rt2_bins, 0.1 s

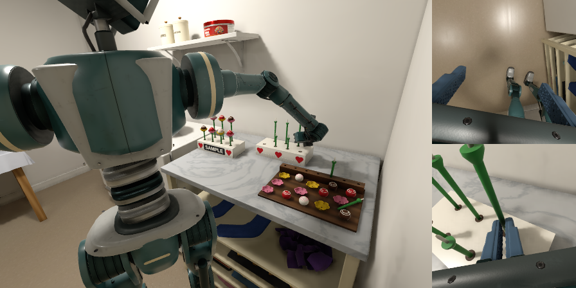R 229 -777 96, 79 -33 -52, -39 -92 -1, 7. L 473 317 269, 0 0 -100, 0 -100 0, 110. Base. Camera -513 -33 508, 87 -32 -38, -38 -92 -8

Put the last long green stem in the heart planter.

0 128 128 126 128 128 128 254 128 128 128 128 128 128 0 128 128 128
